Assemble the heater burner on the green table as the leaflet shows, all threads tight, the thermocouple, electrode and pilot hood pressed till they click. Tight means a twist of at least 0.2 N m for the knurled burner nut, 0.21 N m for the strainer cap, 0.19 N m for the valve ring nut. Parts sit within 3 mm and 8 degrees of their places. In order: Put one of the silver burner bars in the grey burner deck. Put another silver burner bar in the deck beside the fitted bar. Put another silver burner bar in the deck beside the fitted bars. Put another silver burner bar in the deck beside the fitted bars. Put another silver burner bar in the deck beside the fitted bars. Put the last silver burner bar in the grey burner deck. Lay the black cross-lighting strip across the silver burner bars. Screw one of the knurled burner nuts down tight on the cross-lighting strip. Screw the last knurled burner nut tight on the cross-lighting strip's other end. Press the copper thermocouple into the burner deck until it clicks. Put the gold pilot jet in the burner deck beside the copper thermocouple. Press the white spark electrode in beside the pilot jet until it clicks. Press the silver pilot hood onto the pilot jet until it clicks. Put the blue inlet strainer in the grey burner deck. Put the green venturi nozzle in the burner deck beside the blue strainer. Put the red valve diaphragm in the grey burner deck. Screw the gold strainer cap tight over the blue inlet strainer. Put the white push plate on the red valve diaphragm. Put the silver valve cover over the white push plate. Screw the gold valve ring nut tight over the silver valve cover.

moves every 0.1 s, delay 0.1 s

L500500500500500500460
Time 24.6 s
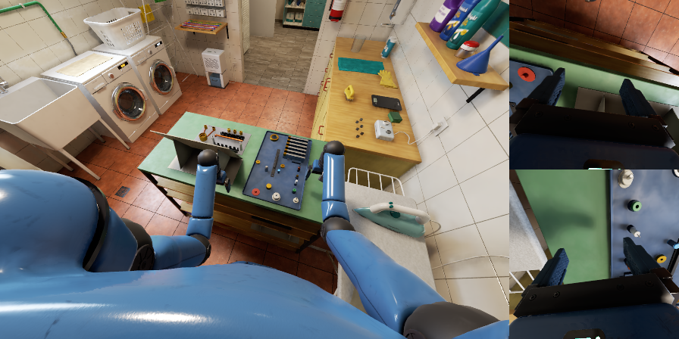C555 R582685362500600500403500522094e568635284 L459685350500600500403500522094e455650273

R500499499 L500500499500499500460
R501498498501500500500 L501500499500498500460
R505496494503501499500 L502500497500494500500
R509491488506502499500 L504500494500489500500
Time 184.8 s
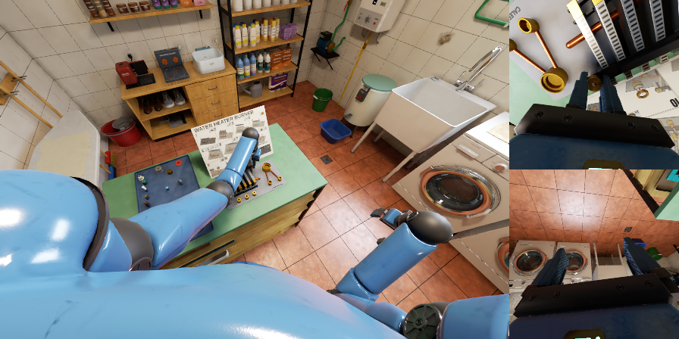C555 R624654297530590531429500571094e563652236 L498692389500600501406500533023e473629313

L500499499500559500500
L500499499500558500500
L500499499499559500500
L500499499499559500500
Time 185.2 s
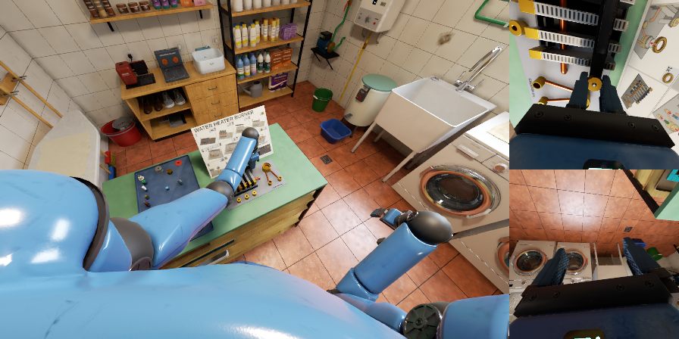C555 R624654297530590531429500571094e563652236 L498692389500600500466500594023e473629313

L500499499500559500500
L500499499500558500500
L500499499500558500500
L500499499500558500500
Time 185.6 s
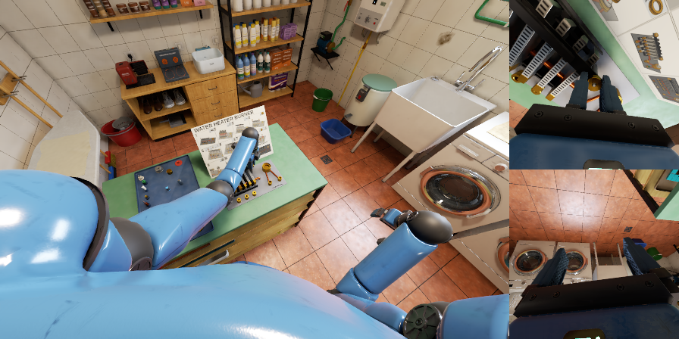C555 R624654297530590531429500571094e563652236 L498692389500600500542500591023e473629313

L500499499500559500500
L500499499500558500500
L500499499500551500500
L500499499500541500500
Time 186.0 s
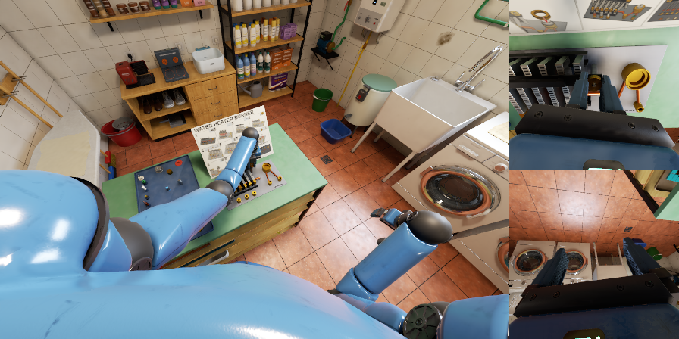C555 R624654297530590531429500571094e563652236 L498692389500600500599500516023e473628313

L500499499500524500500
L500499499500509500500
hold
hold
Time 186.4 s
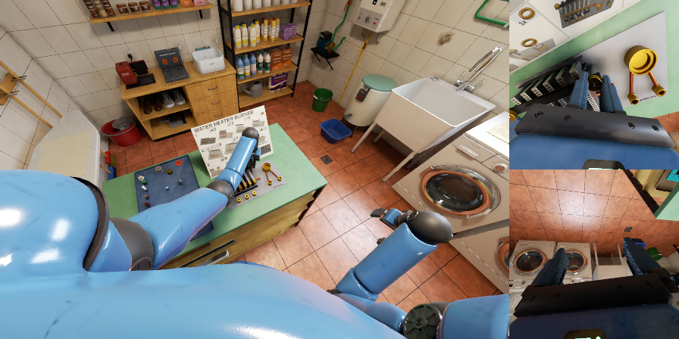C555 R624654297530590531429500571094e563652236 L498692389500600500599500485023e473628313

hold
L500499499500500500510
L500499499500500500509
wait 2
L500500500500497500500
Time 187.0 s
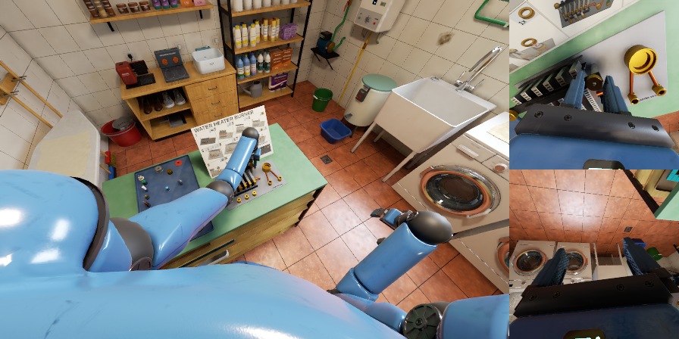C555 R624654297530590531429499571094e563652236 L498692389500600500599500485033e473629313

L500500500500484500500
L500500500500468500500
L500500500500455500500
L500500500500446500500
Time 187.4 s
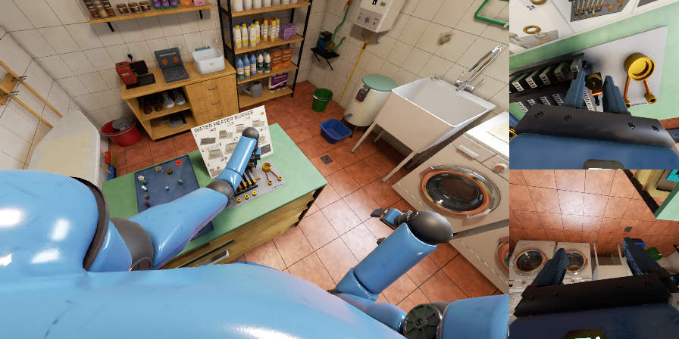C555 R624654297530590531429499571094e563652236 L498692389500600500599500510032e473628313

L500499500500442500500
L500499500500441500500
L500500500500441500500
L500500500500442500500
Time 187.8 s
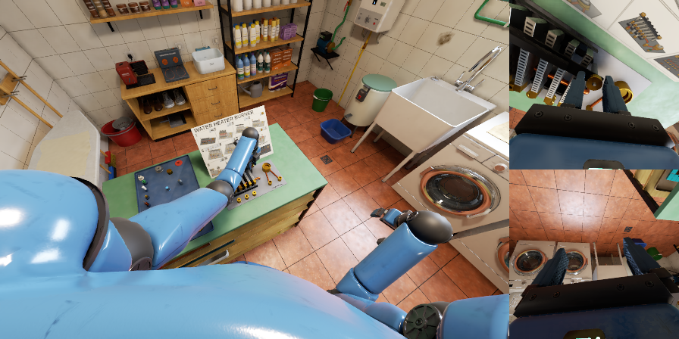C555 R624654297530590531429499571094e563652236 L498692389500600500558500582032e473629313

L500500500500442500500
L500499499500442500500
L499500499500441500500
L499500500500441500500
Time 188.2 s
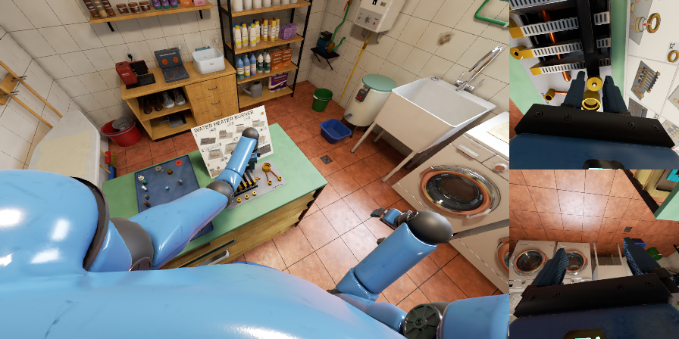C555 R624654297530590531429499571094e563652236 L498692389500600500473500596032e473629313

L500500500500442500500
L500499500500442500500
L500499500500442500500
L500499500500442500500
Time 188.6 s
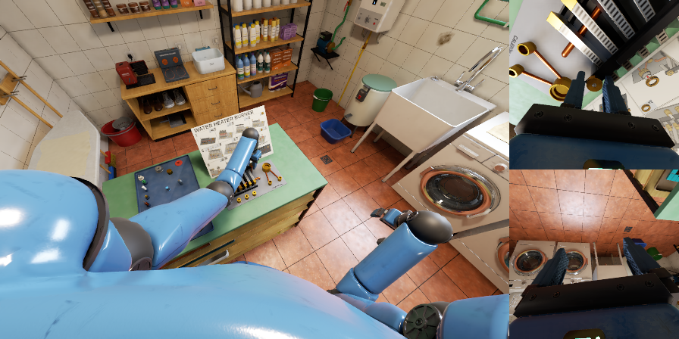C555 R624654297530590531429499571094e563652236 L498692389500600501413500550032e473629313

L500500500500441500500
L500500500500441500500
L500500500500442500500
L500500500500442500500
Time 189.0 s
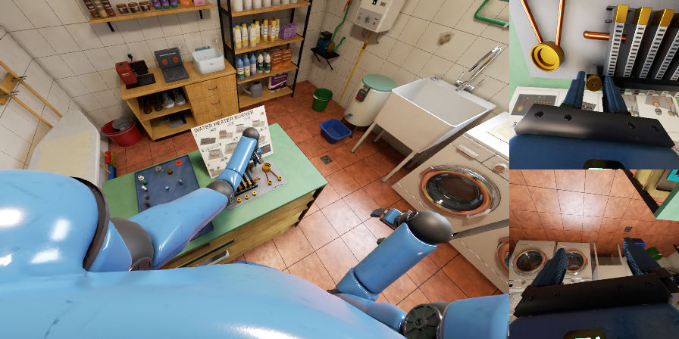C555 R624654297530590531429499571094e563652236 L498692389499600500411500454032e473628313

L500499500501441500500
L500499500501441500500
L500500499500442500500
L499500499500442500500
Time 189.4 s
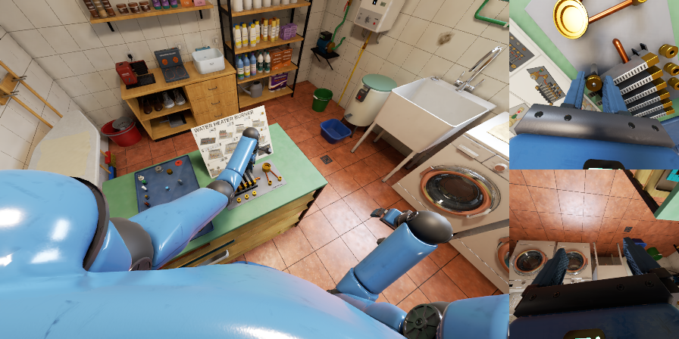C555 R624654297530590531429499571094e563652236 L498692389499600500480500402032e473628313

L499499500500442500500
L500500500500443500500
L500500500501449500500
L500499500501458500500
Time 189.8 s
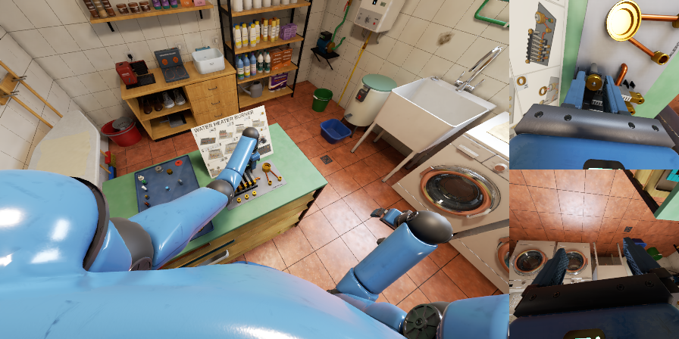C555 R624654297530590531429499571094e563652236 L498692389500600499562500422032e473628314

L500499500500476500500
L500500500500492500500
hold
hold
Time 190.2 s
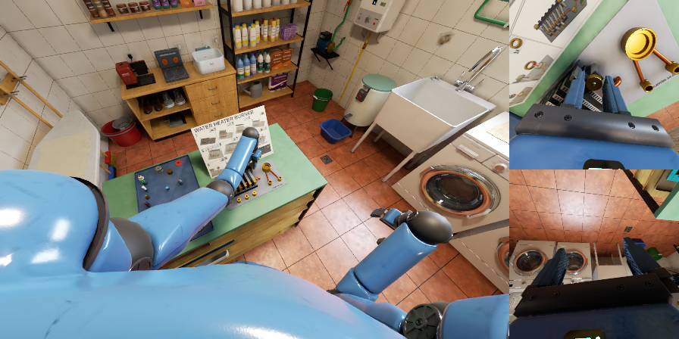C555 R624654297530590531429499571094e563652236 L498692389500600500588500453032e473628314

L500500499500500500494
hold
hold
L500499500500500500494
hold
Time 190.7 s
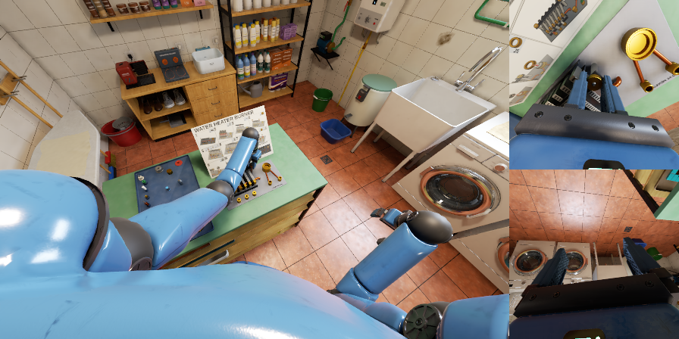C555 R624654297530590531429499571094e563652236 L498692389500600500588500453026e473629313

L500499500500500500494
L500499500500503500500
L500499500500516500500
L501499500500532500500
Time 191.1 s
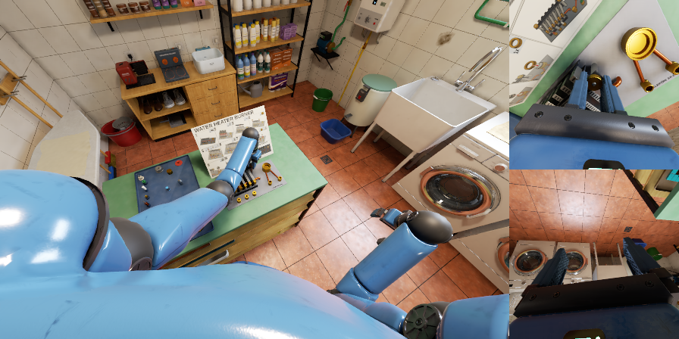C555 R624654297530590531429499571094e563652236 L498692389500600500587500451025e473629313

L501499500500546500500
L501499500500554500500
L501499500500558500500
L501499499499559500500
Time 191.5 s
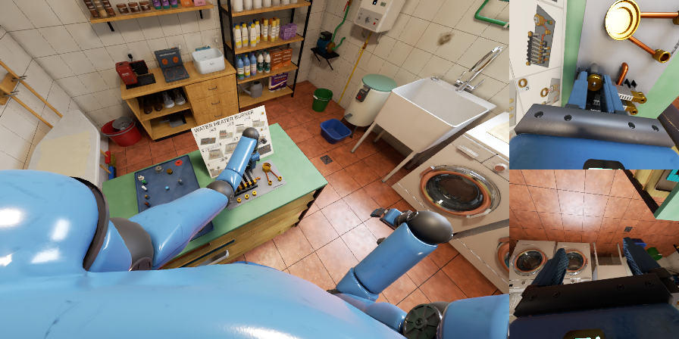C555 R624654297530590531429500571094e563652236 L498692389500600500541500409025e473629313

L501499499499559500500
L501499499500558500500
L501499499500559500500
L501499499499559500500
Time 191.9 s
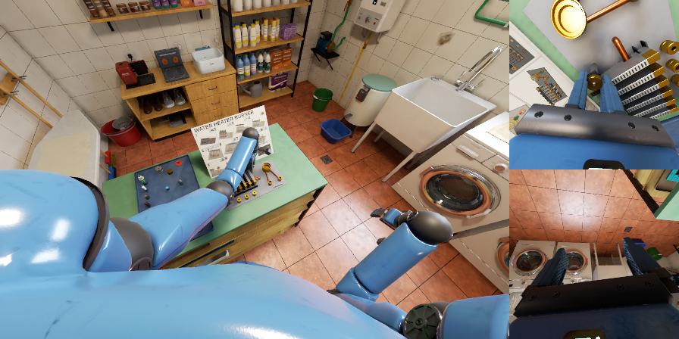C555 R624654297530590531429500571094e563652236 L498692389499600501455500411025e473629313

L501499499499558500500
L501499498499558500500
L501499498500559500500
L500499498500559500500
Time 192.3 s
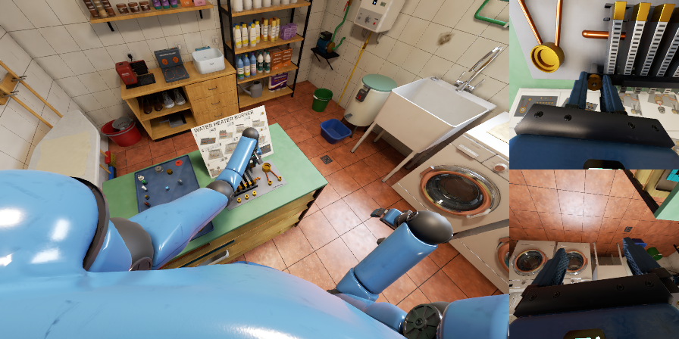C555 R624654297530590531429500571094e563652236 L498692389500600501402500478025e473629313

L500499498499559500500
L500499498499559500500
L500499498500558500500
L500499498500558500500
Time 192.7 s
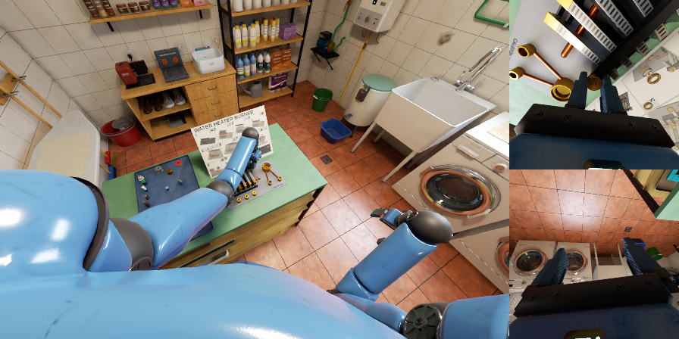C555 R624654297530590531429500571094e563652236 L498692389500600500422500563025e473629313

L500499498500559500500
L499499499500559500500
L499499499500559501500
L499499499500558501500
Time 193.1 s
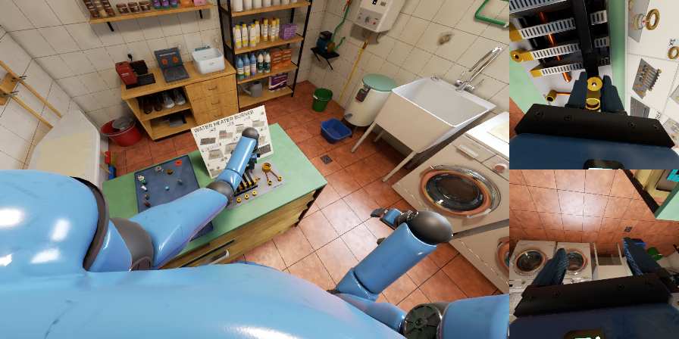C555 R624654297530590531429500571094e563652236 L498692389501600500499500600025e473629313

L499499499500558500500
L499499499499559500500
L499499500500559500500
L500499500500557500500
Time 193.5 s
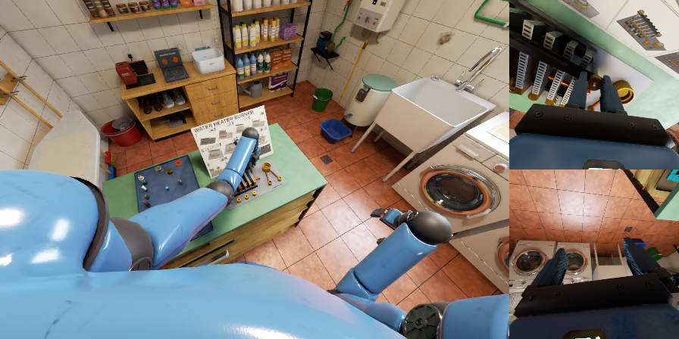C555 R624654297530590531429499571094e563652236 L498692389500600500577500564025e473628313

L500499500500552500500
L500499500500543500500
L500499500500524500500
L500499500500508500500
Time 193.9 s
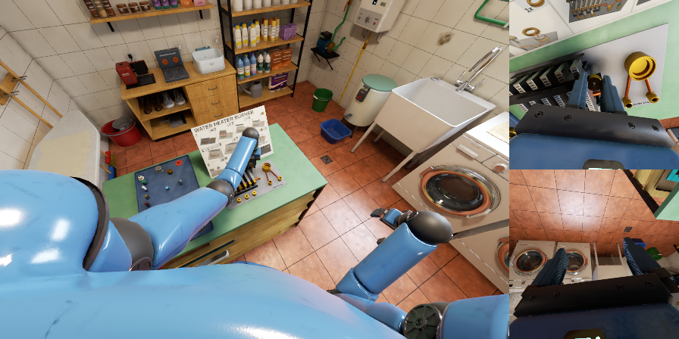C555 R624654297530590531429499571094e563652236 L498692389500600499600500493025e473628314

hold
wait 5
L500498500500501500510
L500498500500501500507
hold
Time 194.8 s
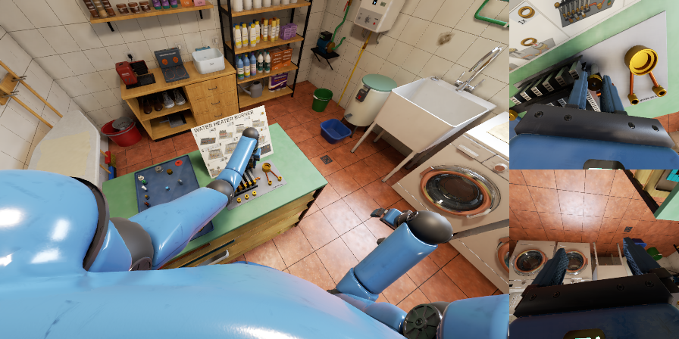C555 R624654297530590531429500571094e563652236 L498692389500600499599500486025e473628314

hold
hold
hold
L500501500500492500500
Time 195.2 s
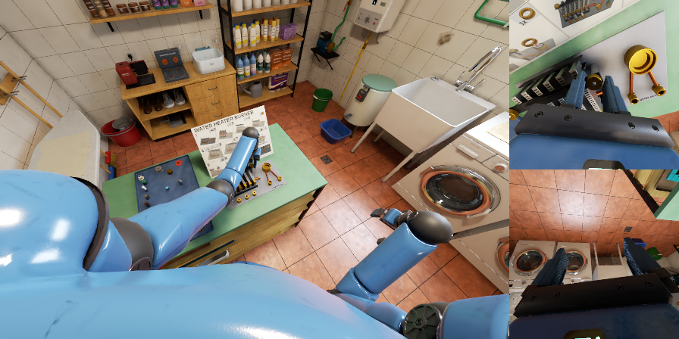C555 R624654297530590531429499571094e563652236 L498692389500600499599500485032e473628314

L500501500500478500500
L500500500500465500500
L500499500500455500500
L500499499500449500500
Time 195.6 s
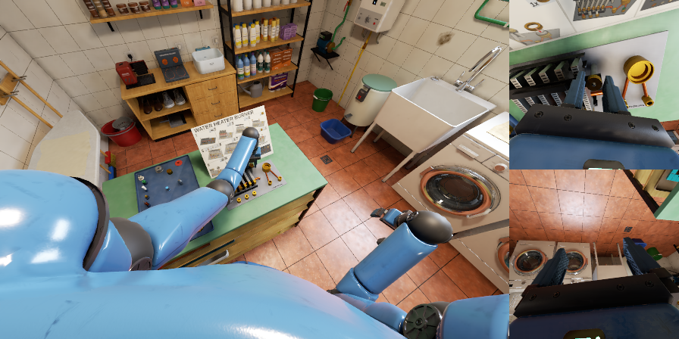C555 R624654297530590531429499571094e563652236 L498692389500600499599500516032e473628314

L500499499500447500500
L500500500500447500500
L500500500500448500500
L500500500500448500500
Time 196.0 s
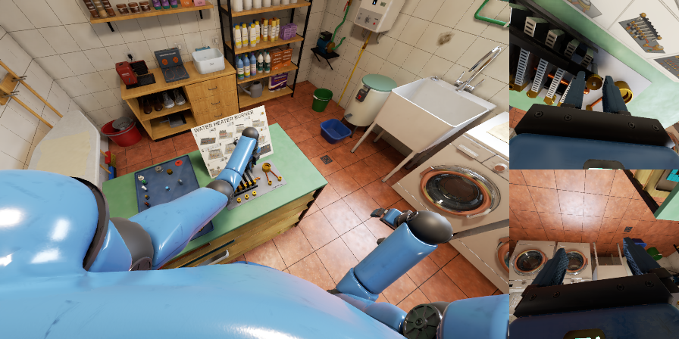C555 R624654297530590531429499571094e563652236 L498692389501600500559500581032e473628314

L500500500500448501500
L500500500500447501500
L500499499500447500500
L500499499500451500500
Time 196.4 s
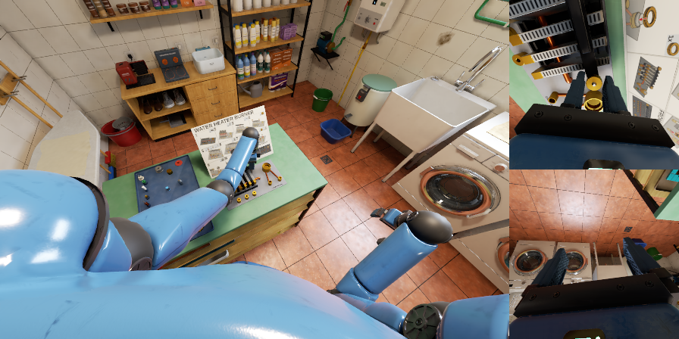C555 R624654297530590531429499571094e563652236 L498692389500600500483500599032e473628314

L499500500500458500500
L500500500500470500500
L500500500500486500500
hold
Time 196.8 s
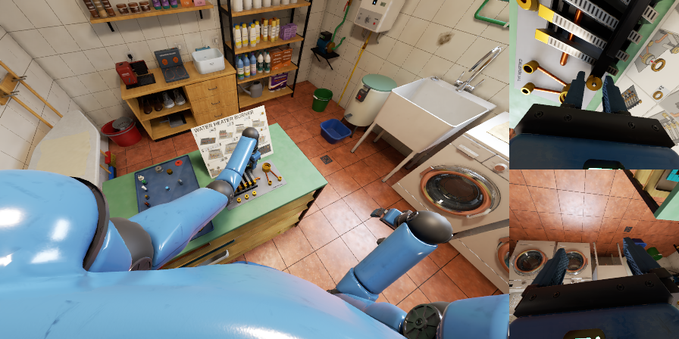C555 R624654297530590531429499571094e563652236 L498692389500600500428500570032e473628314

hold
L500500500500501500494
hold
hold
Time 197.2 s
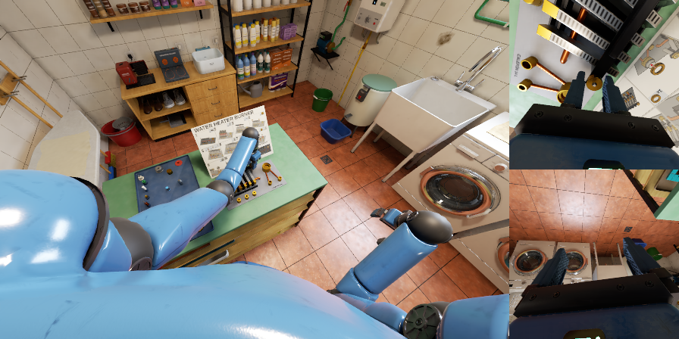C555 R624654297530590531429499571094e563652236 L498692389500600500427500568032e473628314

hold
L500499500500500500494
hold
L500499499500502500500
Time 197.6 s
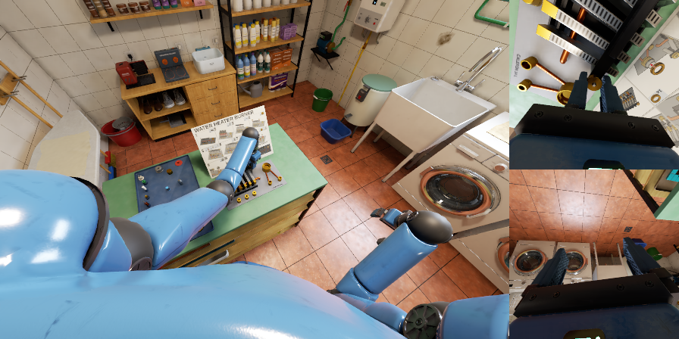C555 R624654297530590531429500571094e563652236 L498692389500600500427500568025e473628314

L500499499500516500500
L500499499500532500494
L500499499500546500500
L500499499500555500500
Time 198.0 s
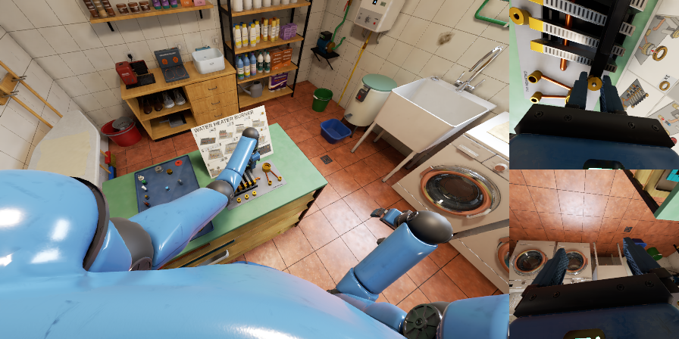C555 R624654297530590531429500571094e563652236 L498692389500600500453500588025e473628313

L500499499500558500500
L500499499500558500500
L500499500500552500500
L500499500499543500500
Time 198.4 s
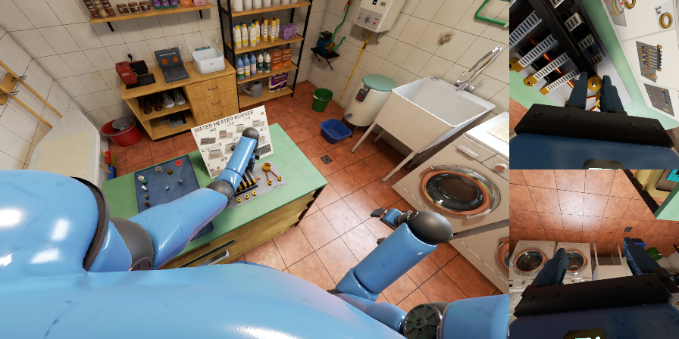C555 R624654297530590531429500571094e563652236 L498692389500600500535500594025e473629313

L500499500499525500500
L500499500500509500500
hold
hold
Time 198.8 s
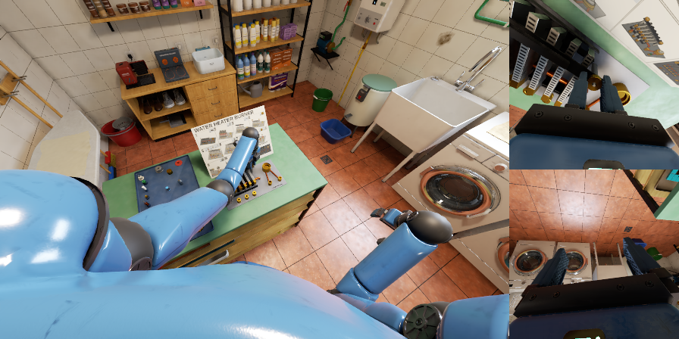C555 R624654297530590531429499571094e563652236 L498692389500600499562500579025e473628314

L500499500500513500500
L500499500500525500500
L500499500500530500500
L500499500500528500500
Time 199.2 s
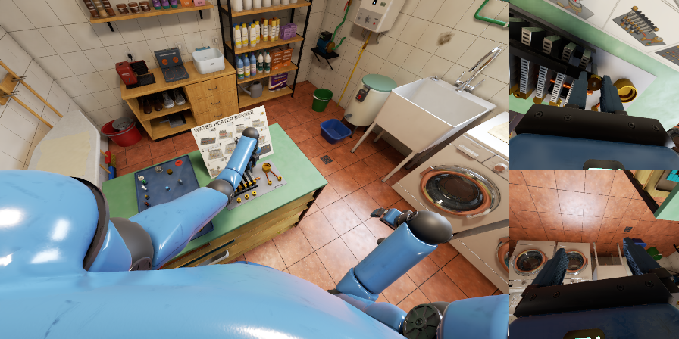C555 R624654297530590531429499571094e563652236 L498692389500600500575500566025e473628314

L500499500500518500500
hold
L500500500500501499504
hold
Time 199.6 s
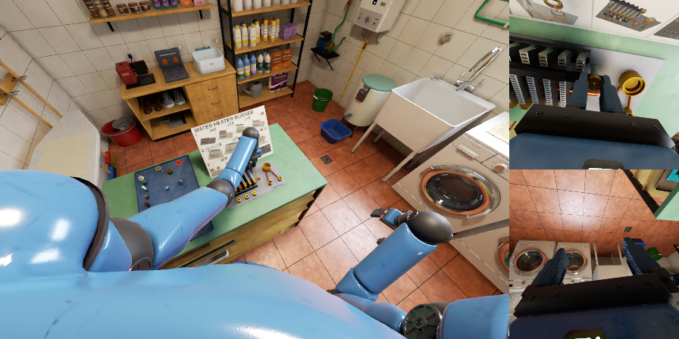C555 R624654297530590531429499571094e563652236 L498692389500600499590500543024e473628314

hold
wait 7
L500501500500507500500
L500501500500514500500
L500501500500517500500
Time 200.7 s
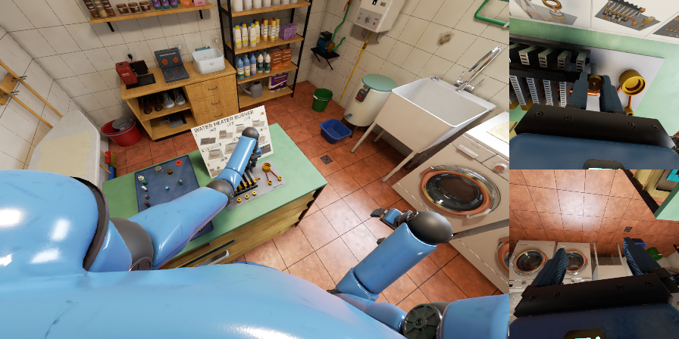C555 R624654297530590531429499571094e563652236 L498692390500600499592500540023e473628314

L500500500500517500500
L500500500500512500500
hold
hold
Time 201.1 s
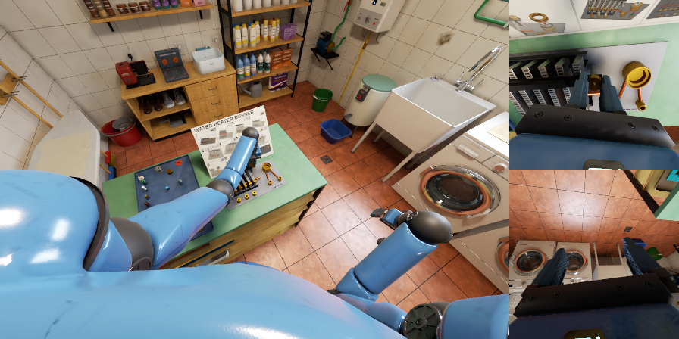C555 R624654297530590531429499571094e563652236 L498692389500600499598500521023e473628314

L500500500500508500500
L500500500500515500500
L500500500500518500500
L500500500500517500500
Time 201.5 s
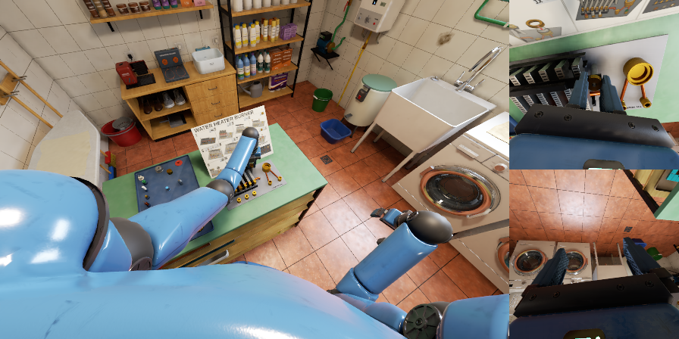C555 R624654297530590531429499571094e563652236 L498692390500600499600500509023e473628314

L500500499500511500500
hold
hold
hold
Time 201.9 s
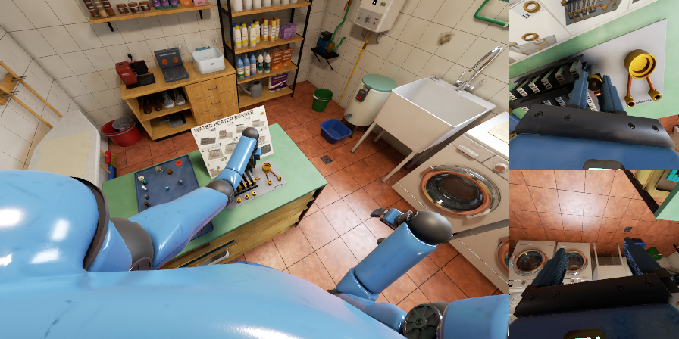C555 R624654297530590531429499571094e563652236 L498692389500600500600500494024e473628314

hold
L500500500500501500510
L500500500500501500508
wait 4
L500495499
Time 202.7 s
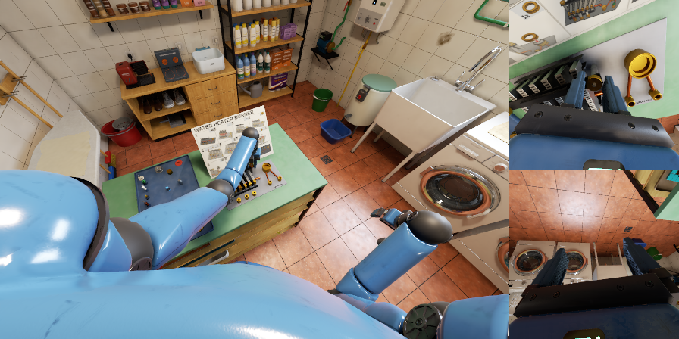C555 R624654297530590531429499571094e563652236 L498692389500600500600500493032e473628314

L500487499
L496484498500499500500
L489487496500497500500
L475492491500493500500
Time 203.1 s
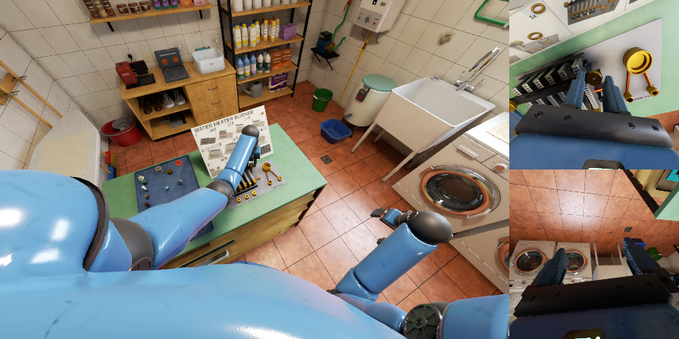C555 R624654297530590531429499571094e563652236 L498688389500600500600500493032e473629313

L460496484500489500500
L447500478500485500500
L440502476500483500500
L437502475499482500500
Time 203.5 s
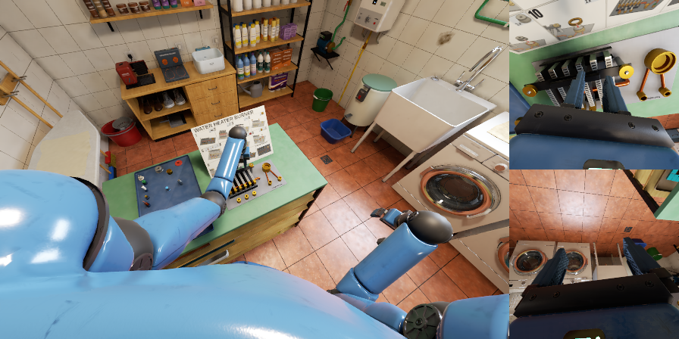C555 R624654297530590531429499571094e563652236 L482686383500600500600500509032e464637305

L437502475499482500500
L437502475500482501500
L437502475500482501500
L438502475499482501500
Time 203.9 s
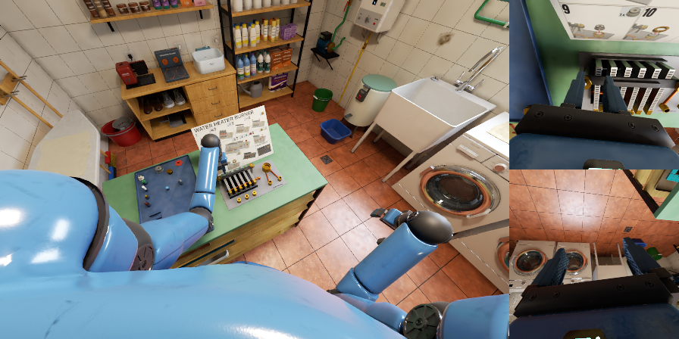C555 R624654297530590531429499571094e563652236 L454687372501600500593499536032e454644293

L437502475499482500500
L437502475500482500500
L437502475500482501500
L437502476499482501500
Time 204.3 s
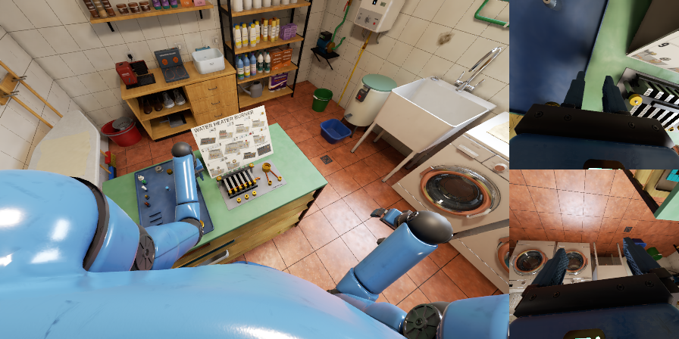C555 R624654297530590531429499571094e563652236 L427687360501600500580499560032e446647285

L437502476499482501500
L436502475500482501500
L436501475500482501500
L437501476500482501500
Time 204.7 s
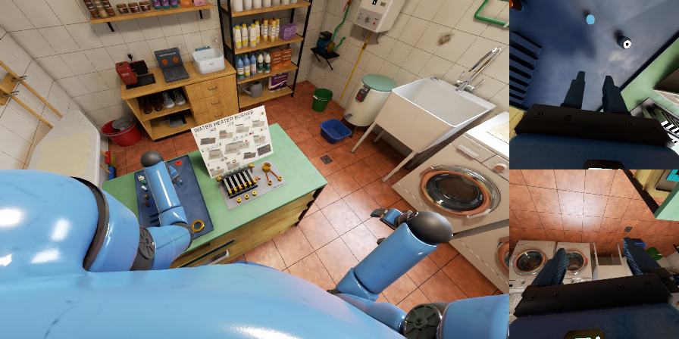C555 R624654297530590531429499571094e563652236 L399688349501600500561500579032e438647282

L439502477500483501500
L445502479500485500500
L454501482499487500500
L468500488499491501500
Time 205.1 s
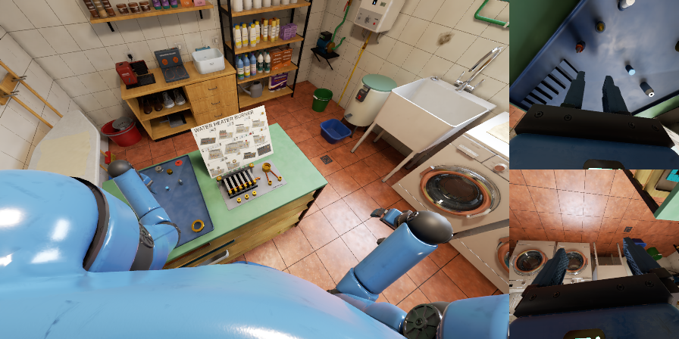C555 R624654297530590531429499571094e563652236 L376689340501600500542499591032e428644282

L483500494500495501500
L493500498
hold
hold
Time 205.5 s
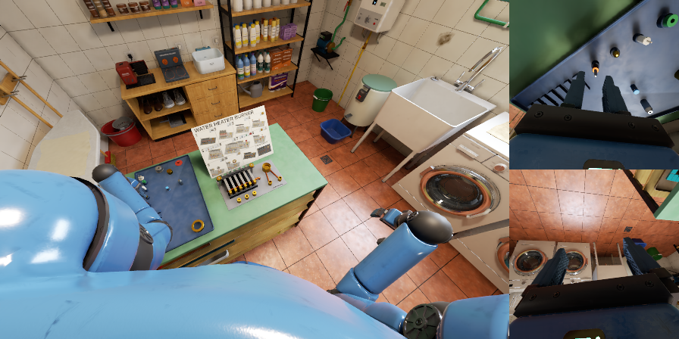C555 R624654297530590531429499571094e563652236 L364690335501600500530500595032e423642283

hold
hold
L500506500500500500496
L500513501
